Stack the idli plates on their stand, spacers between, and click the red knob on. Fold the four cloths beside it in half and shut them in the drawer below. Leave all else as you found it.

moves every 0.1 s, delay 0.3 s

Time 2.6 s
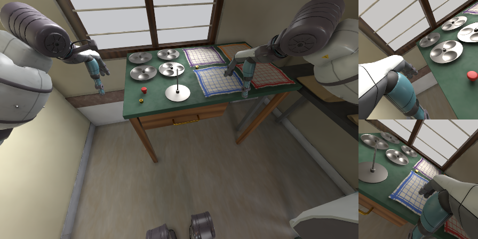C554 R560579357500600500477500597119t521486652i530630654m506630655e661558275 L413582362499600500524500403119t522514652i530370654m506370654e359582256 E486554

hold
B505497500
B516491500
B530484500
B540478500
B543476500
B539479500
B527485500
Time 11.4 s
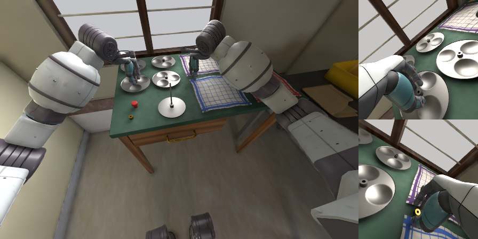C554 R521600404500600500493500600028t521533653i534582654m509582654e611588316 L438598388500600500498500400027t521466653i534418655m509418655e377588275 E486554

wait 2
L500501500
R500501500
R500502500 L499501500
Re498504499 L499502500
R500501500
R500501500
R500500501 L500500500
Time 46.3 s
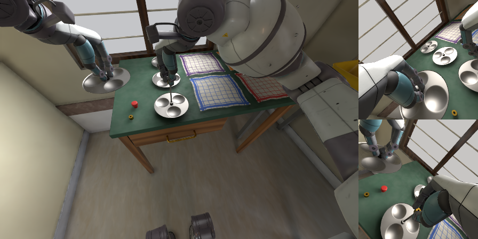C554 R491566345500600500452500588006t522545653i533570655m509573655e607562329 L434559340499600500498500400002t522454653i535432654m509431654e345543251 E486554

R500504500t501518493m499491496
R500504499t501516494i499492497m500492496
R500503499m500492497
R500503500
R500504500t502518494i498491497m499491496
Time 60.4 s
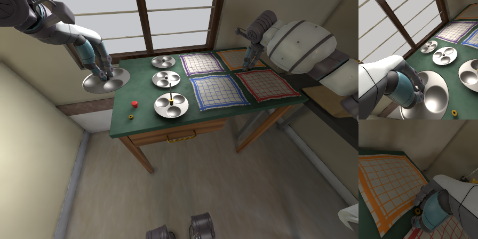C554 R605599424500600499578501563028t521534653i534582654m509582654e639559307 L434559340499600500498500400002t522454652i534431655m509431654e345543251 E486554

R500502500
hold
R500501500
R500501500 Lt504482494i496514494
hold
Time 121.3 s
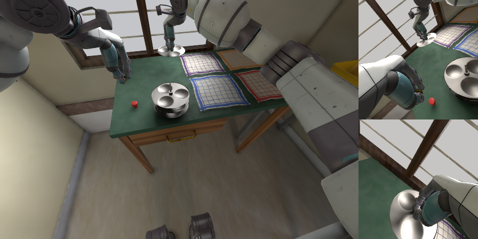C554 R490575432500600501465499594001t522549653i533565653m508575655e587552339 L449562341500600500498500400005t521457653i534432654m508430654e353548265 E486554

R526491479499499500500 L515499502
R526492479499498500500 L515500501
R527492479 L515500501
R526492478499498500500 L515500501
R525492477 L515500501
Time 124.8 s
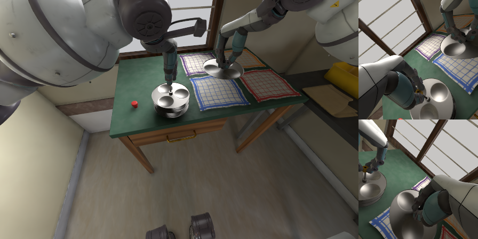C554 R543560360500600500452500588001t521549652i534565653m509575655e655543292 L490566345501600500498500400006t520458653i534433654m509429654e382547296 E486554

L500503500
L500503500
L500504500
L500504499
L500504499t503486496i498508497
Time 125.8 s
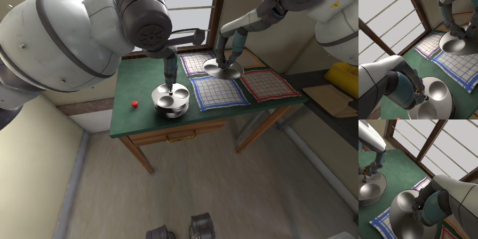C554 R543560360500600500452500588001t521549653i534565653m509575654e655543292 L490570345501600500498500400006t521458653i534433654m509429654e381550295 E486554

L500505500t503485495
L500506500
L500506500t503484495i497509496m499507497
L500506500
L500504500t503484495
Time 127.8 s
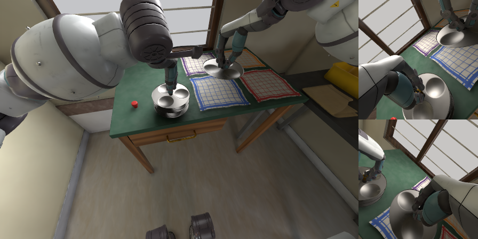C554 R543560360500600500452500588001t522549653i533566654m509575654e655543292 L490577345501600500498500400006t521457653i534433654m509429655e381554294 E486554

L500502500
L500503500
L500500500
hold
hold
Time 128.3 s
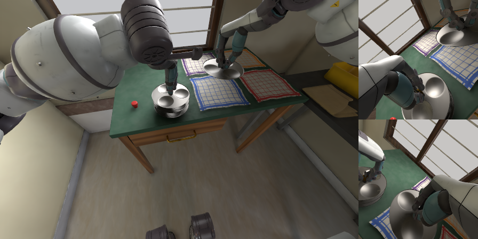C554 R543559360500600500452500588001t522549653i533566654m509575654e655543292 L490577345501600500498500400005t521457653i534433654m509429654e381554294 E486554

hold
hold
hold
Lt502489497i498506498m499505498
Lt500498500i500501500m500501500
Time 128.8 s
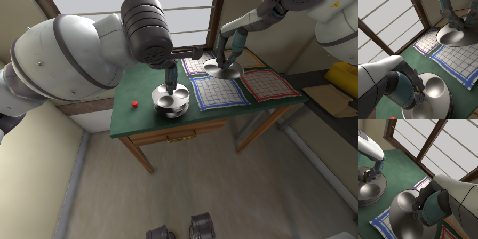C554 R543559360500600500452500588001t522549653i533566654m509575654e655543292 L490577345501600500498500400005t521457653i534433654m509429654e381554294 E486554

Lt500501500i500499500m500499500
hold
Lt500500499m500499500
Lt500500499i500499500m500499500
Lt500503500i500496500m500495500
Lt501508500i501487500m500491500
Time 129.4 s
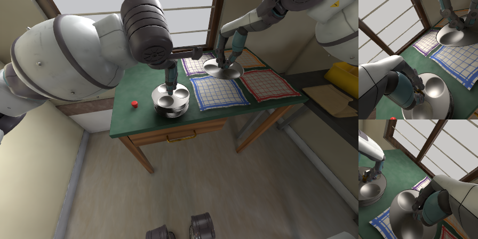C554 R543559360500600500452500588001t522549653i533566654m509575654e655543292 L490577345501600500498500400009t521459653i534431654m509428655e381554294 E486554

Lt501509501i500486500m500490500
Lt501505500i499491500m500494500
Lt500501500i499497500
hold
hold
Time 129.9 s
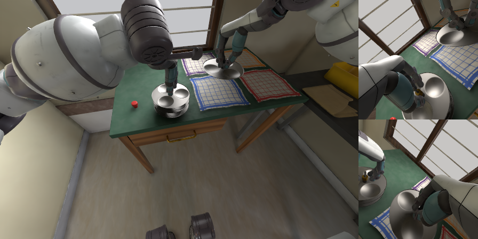C554 R543559360500600500452500588001t522549653i533566654m509575654e655543292 L490577345501600500498500400026t521466653i535420654m509419655e381554294 E486554

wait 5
L500493500t500503500i500497500m500497500
L500486500t500506500i500494500m500494500
L500476499t500507500i500493500m500494500
L498470499m500496500
L490467500t500502500
Rt499516494 L479473500e485482491
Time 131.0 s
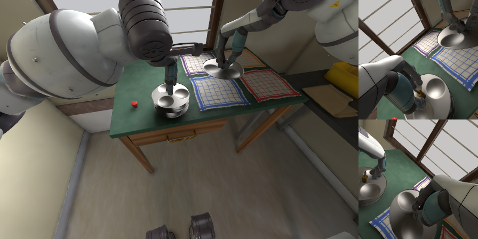C554 R543559360500600500452500588001t522549653i533566654m509575654e655543292 L490574345501600500498500400036t521470653i534414654m509414655e381552294 E486554

L468485500
L461497501
L458504501
L458505501
L459505501500500501500e470502468
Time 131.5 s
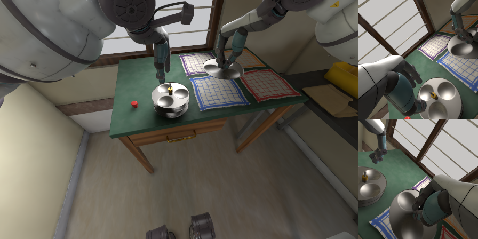C554 R543560360500600500452500588001t522549653i533566654m509575654e654543292 L481561345500600500498500400044t521475653i534409654m509410655e375545291 E486554

L459505500
L459507500
L461511501
L471522501
L482533500e488514478
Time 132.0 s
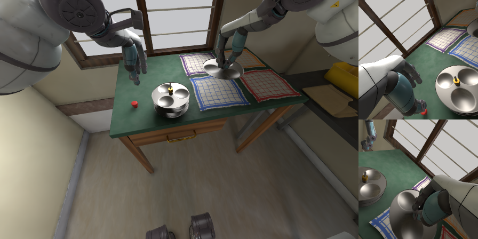C554 R543560360500600500452500588001t522549653i533566654m509575654e655543292 L459563345500600500498500400044t521475653i534409654m509410655e360547274 E486554

L492540500e493516484
L498540500e496516488
L500536500
L501531500
L501522500
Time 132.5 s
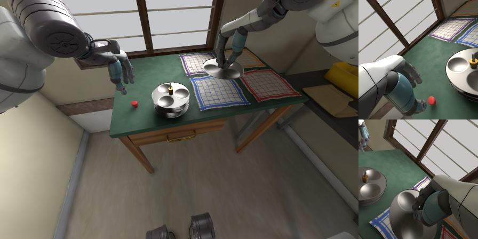C554 R543559360500600500452500588001t522549653i533566654m509575654e655543292 L446576345500600500498500400044t521475653i534409654m509410655e351554261 E486554

L500515500
hold
L500502500
L500500500
hold
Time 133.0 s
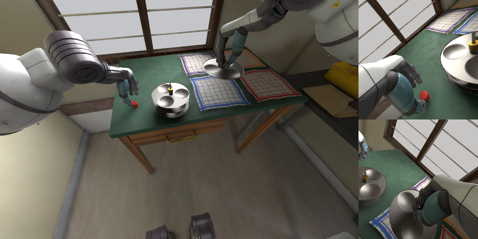C554 R543559360500600500452500588001t522549653i533566654m509575654e655543292 L446591345500600500498500400044t521475653i534409654m509410655e351561257 E486554

hold
L500501500
L500502500
L500504500
L501505499
L501506499
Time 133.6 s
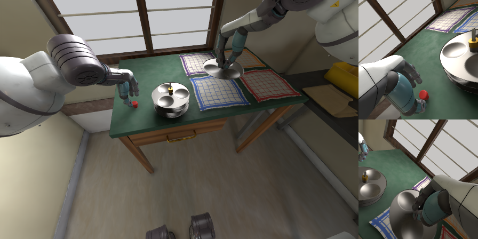C554 R543559360500600500452500588001t522549653i533566654m509575654e655543292 L446592346500600500498500400044t521475653i534409654m509410655e351561257 E486554

L500506499
L500506500
L500506500
L500506500
L500505500
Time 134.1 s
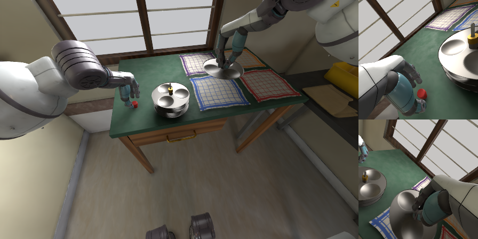C554 R543559360500600500452500588001t522549653i533566654m509575654e655543292 L446595345500600500498500400044t521475653i534409654m509410655e351562257 E486554

L500505500
L500505500
Rt498515494 L500504500
L500503500
hold
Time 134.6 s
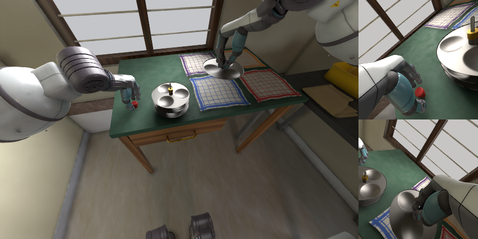C554 R543559360500600500452500588001t522549653i533566654m509575654e655543292 L446598345500600500498500400044t521475653i534409654m509410655e351564256 E486554

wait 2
Lt500496500i500503500m500504500
Lt500495500i500504500m500506500
Lt500495500i500504500
Lt500496500i500504500m500506500
Lt500496500i500504500m500506500
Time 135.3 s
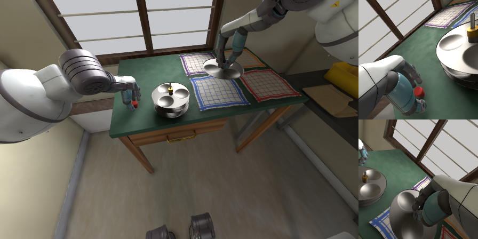C554 R543559360500600500452500588001t521549653i533566654m509575654e655543292 L446599345500600500498500400043t521474653i534410654m509411655e351565256 E486554

Li500504500m500506500
Lt500496500i500504500m500506500
Lt500496500i500504500m500506500
Lt500496500i500504500m500506499
Lt500501500i500504500m500501499
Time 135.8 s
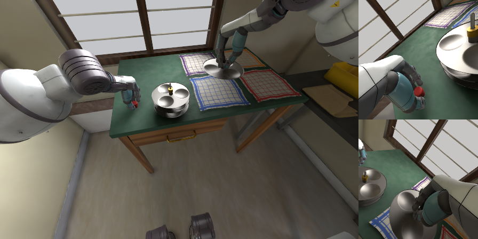C554 R543559360500600500452500588001t521549653i533566654m509575654e655543292 L446599345500600500498500400028t521467653i534417654m509420655e351565256 E486554

Li500504500
Li500504500
Li500505500
Lt500498500i499500500
Lt501488498i499503499m500504499
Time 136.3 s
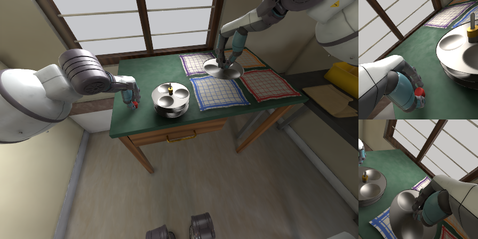C554 R543559360500600500452500588001t521549653i533566654m509575654e655543292 L446599345500600500498500400021t521466653i534423654m509425654e351565256 E486554

Lt502481495i499507497m500507497
Lt501485496
Lt501484496i499509497m499508497
Lt501482494i498510496m499509496
Li498510497
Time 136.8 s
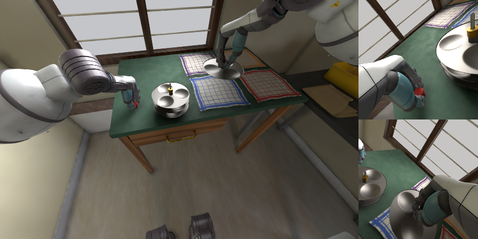C554 R543559360500600500452500588001t521549653i533566654m509575654e655543292 L446599345500600500498500400017t522463653i533425655m509425654e351565256 E486554

Lt502480494i498511497m499510496
hold
hold
hold
R496500499 L499497500
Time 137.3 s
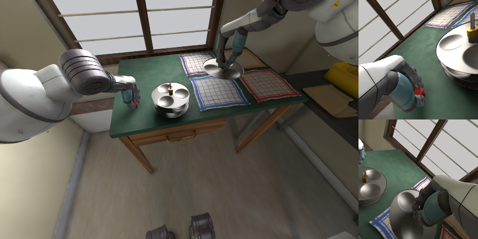C554 R543559360500600500452500588001t521549653i533566654m509575654e655543292 L446599345500600500498500400016t521463653i534425654m509426654e351565256 E486554

R490499497 L499493499
R483499495 L498487499
R477499493 L497482499e498488502
R473500491 L497479500
R470499491501500500500 L497478499
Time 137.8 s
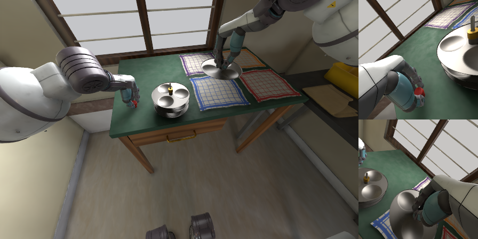C554 R540559359500600500452500588001t521549653i533566654m509575654e653543293 L446597345500600500498500400016t521463653i534426655m508426654e351564256 E486554

R470499491 L496477498
R470499491 L494477498
R470499490 L494477498
R470499490 L493478497
R470499491501500501500 L492478497e494486496
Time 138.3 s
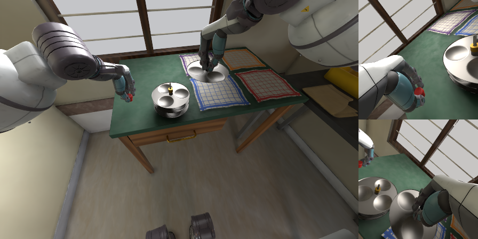C554 R526559355500600501452499588001t521548653i533566654m509575654e644546305 L444585344500600500498500400016t521463653i534426655m508426654e350559256 E486554

R470500491e475501521 L492479496
R471500491 L492479496
R471499491 L491479496
R470500491501499500500 L490479495
R471501491 L490480495
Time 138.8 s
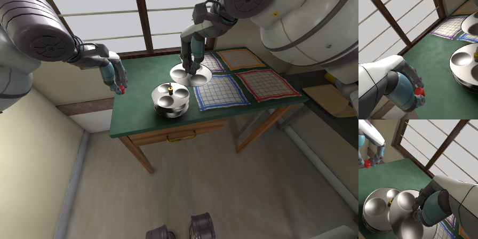C554 R509559350500600502452498588001t521548653i533566654m509575654e630549317 L440574343500600500498500400016t521463653i534426655m508426654e348552255 E486554

R474503492 L491482496
R479505494 L493485497
R485506496 L495489498
R491505498 L497493499
R496503499 L498496499
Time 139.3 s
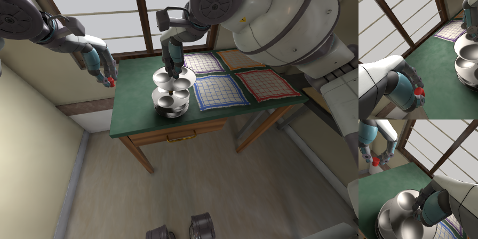C554 R494560346500600503452498587001t521548653i533566654m509575654e616550328 L435563341500600500498500400016t521463653i534426655m508426654e346547252 E486554

hold
hold
hold
R500500500
R500503499500500498500
R500505499
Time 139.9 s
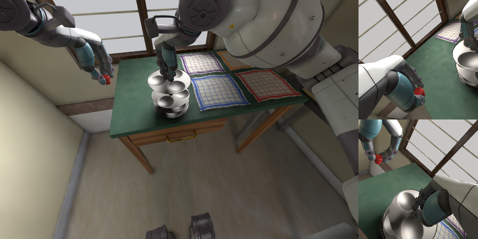C554 R491562345500600503452498587001t521548653i533566654m509575654e611551330 L434561340500600500498500400016t521463653i534426655m508426654e345546251 E486554

R499505500
R500505500
R500504500
R500503500 Lt501481494i498511496
R500503499
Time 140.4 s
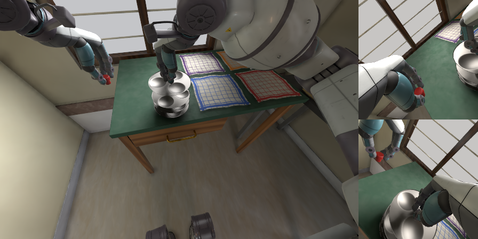C554 R491564345501600503452498587001t521548653i533566654m509575654e610551330 L434561340500600500498500400016t521463653i534426655m508426654e345546251 E486554

R500503499
R500503500
R500503500
R500503500
R500503500
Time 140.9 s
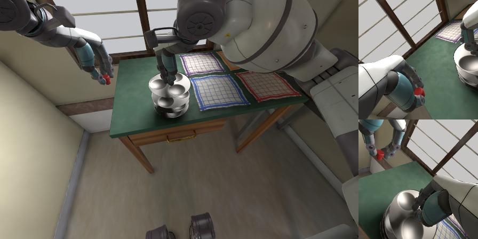C554 R491566345501600503452498587001t521548653i533566654m509575654e611553330 L434561340500600500498500400016t521463653i533426654m508426654e345546251 E486554

R500504500
R500505500
R500505500
R500505500
hold
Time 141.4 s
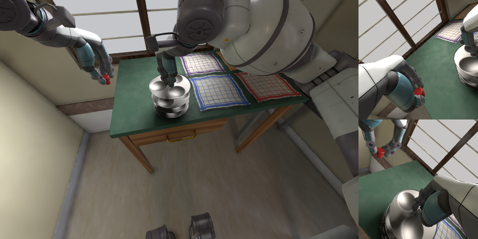C554 R491568345501600503452498587001t521548653i533566654m509575654e611554329 L434561340500600500498500400016t521463653i533426654m508426654e345546251 E486554

hold
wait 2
R500501500
R500502500
R500502500
R500501500
